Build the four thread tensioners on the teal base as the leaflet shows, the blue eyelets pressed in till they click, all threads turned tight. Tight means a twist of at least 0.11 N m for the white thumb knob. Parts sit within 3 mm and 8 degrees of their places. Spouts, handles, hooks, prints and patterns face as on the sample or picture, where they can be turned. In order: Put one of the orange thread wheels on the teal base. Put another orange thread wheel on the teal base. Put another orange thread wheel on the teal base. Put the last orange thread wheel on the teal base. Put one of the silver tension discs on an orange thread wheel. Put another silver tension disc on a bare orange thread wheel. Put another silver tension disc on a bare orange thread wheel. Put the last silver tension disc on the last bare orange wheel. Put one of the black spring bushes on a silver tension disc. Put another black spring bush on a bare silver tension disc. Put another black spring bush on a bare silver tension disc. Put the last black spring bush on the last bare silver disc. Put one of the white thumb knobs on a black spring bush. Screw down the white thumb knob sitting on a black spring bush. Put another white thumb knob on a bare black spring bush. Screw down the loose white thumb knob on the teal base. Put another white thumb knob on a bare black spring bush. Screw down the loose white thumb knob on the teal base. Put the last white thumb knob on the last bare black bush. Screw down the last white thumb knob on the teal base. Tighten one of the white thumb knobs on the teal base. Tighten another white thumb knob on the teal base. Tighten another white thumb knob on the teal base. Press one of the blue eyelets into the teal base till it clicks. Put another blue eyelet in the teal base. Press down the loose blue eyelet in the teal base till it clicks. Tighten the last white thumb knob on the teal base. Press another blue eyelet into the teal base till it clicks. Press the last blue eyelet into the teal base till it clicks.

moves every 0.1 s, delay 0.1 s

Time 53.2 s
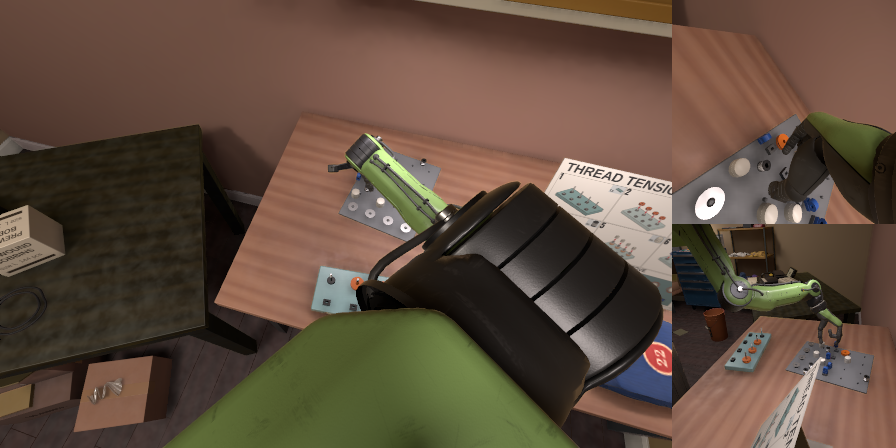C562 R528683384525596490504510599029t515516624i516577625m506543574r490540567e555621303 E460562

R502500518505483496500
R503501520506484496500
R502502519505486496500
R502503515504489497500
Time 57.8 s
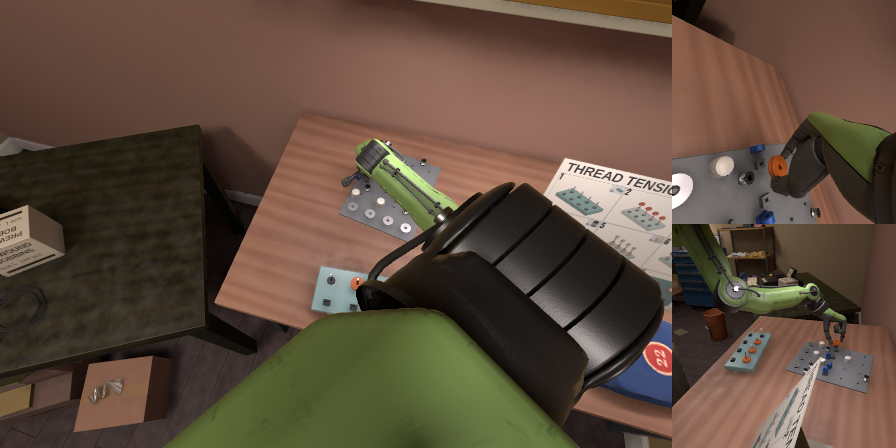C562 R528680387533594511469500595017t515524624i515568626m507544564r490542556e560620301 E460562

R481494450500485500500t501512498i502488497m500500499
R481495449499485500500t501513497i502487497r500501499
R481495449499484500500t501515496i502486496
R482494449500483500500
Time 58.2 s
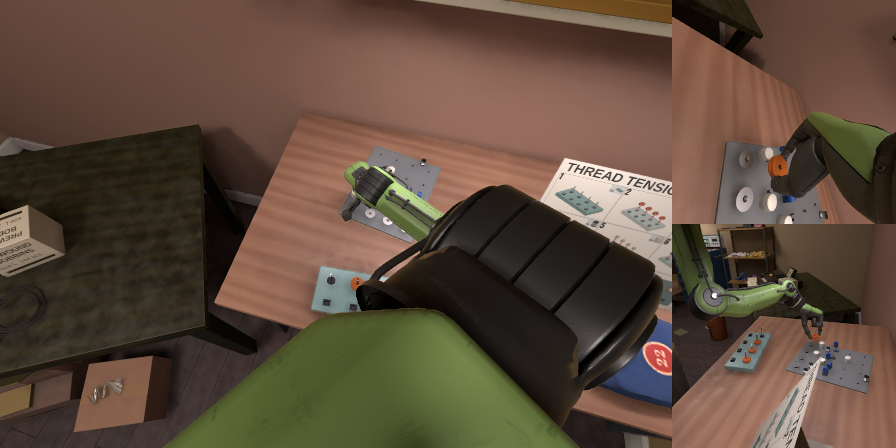C562 R519677363529594519446500584017t515525624i515568625m507545563r490543556e571621283 E460562

R482494449500483500500
R482495449500484500500t501514497
R481495449499484500500
R481494449500485500500
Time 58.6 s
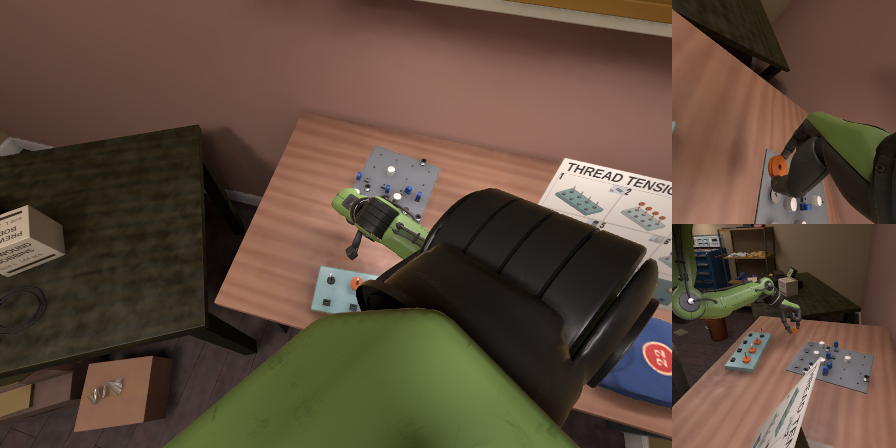C562 R511674342524594525427500568017t515524624i515567625m507544563r490543556e575622268 E460562

R482494449500486500500
R482494449500487500500
R483494450500488500500
R485495456500491500500
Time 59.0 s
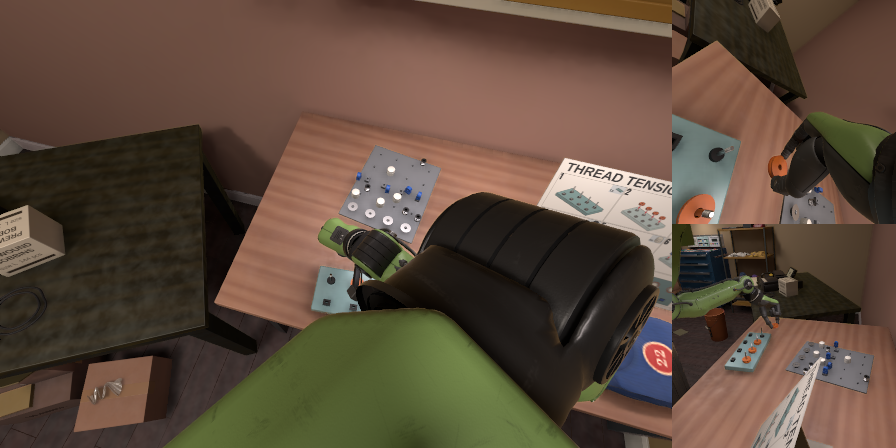C562 R503670321518594530415500552017t515524624i515567625m507544563r490543556e571622247 E460562

R487498464500493500500
R490503476500496500500t501513497i502489497
R494506486499498500500t500508499i501494499
R497505494t500507499i501495499r500500501
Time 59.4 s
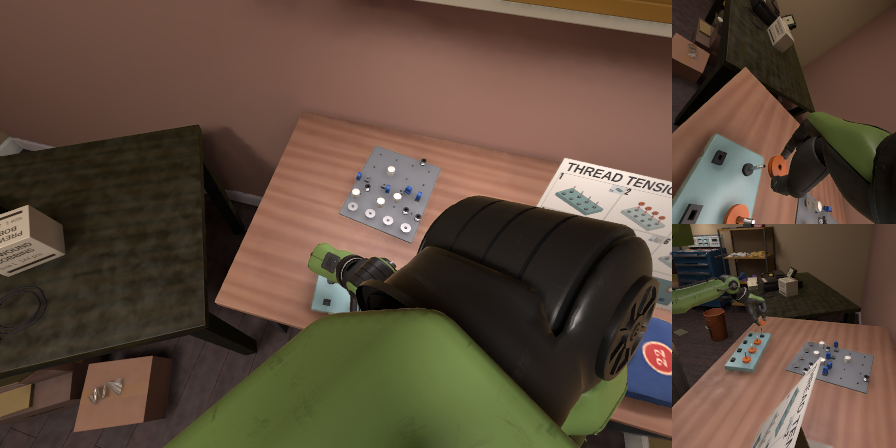C562 R499671310516594531411500545017t515524624i516568625m507544563r490543556e564621233 E460562

R499502498m500500501r500499501
Rr500499502
Rm500500502
hold
R499504500
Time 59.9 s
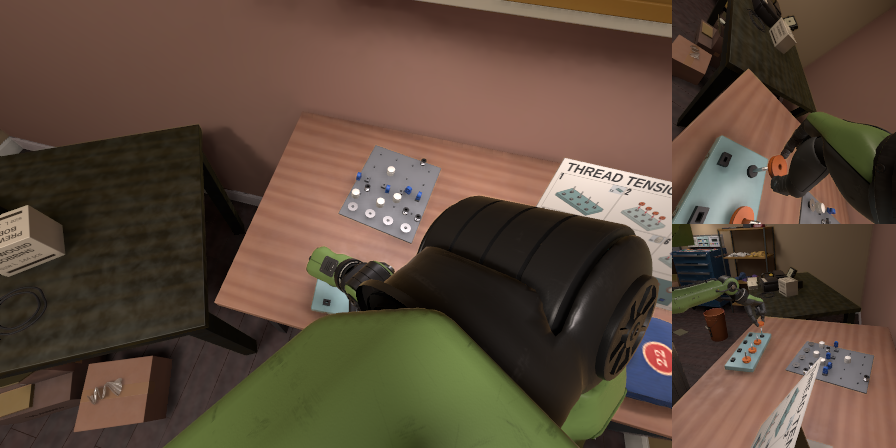C562 R499671309515594530411500545017t515524625i516568625m507544565r490542558e563621233 E460562

R499507501
R499508501
R499507500
R499506500
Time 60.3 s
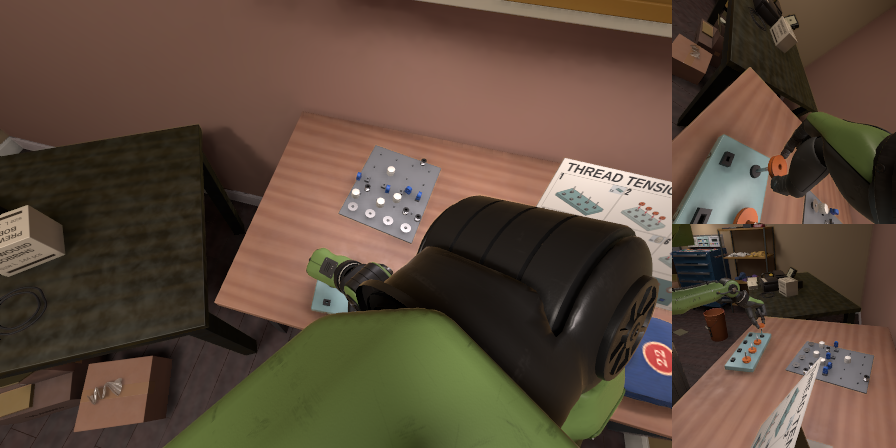C562 R499674310515594530411500545017t515524625i516568625m507544565r490542558e563621233 E460562

R500504500
R500504500
R500504500
hold
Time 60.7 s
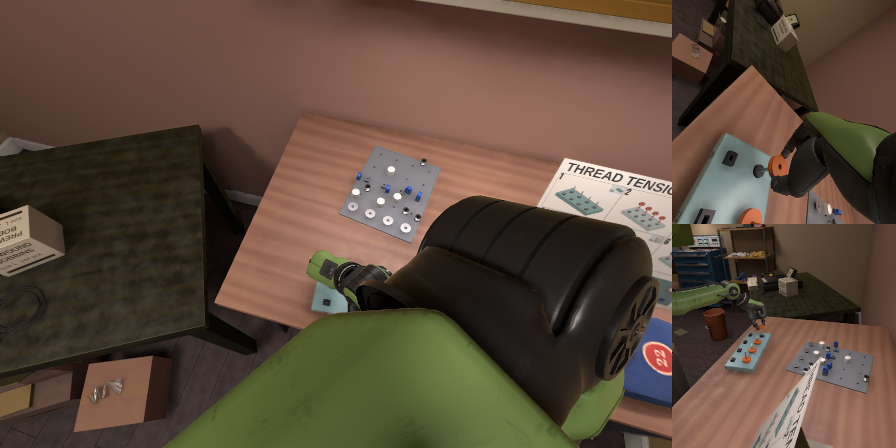C562 R499676310515594530411500545017t515524625i516568625m507544565r490542558e562622233 E460562

hold
hold
R500505500
R500511500
R500513500
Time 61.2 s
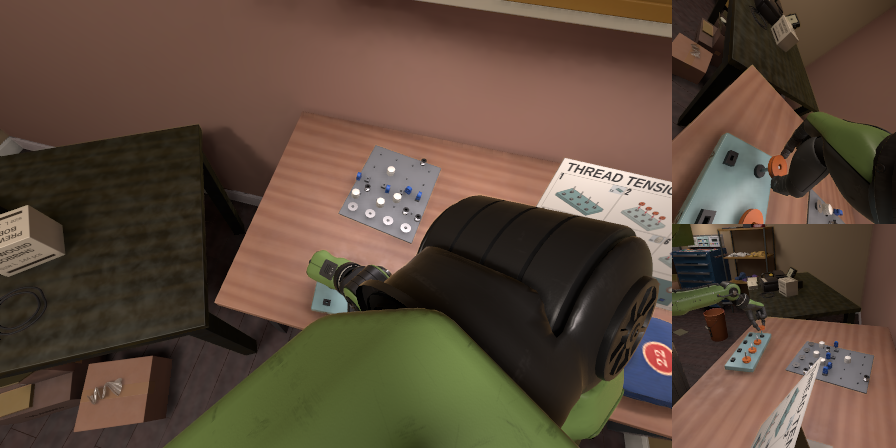C562 R499678310515594530411500545017t515524625i516568625m507544565r490542558e562622233 E460562

R500513500
R500513499
R500512499
R500509500
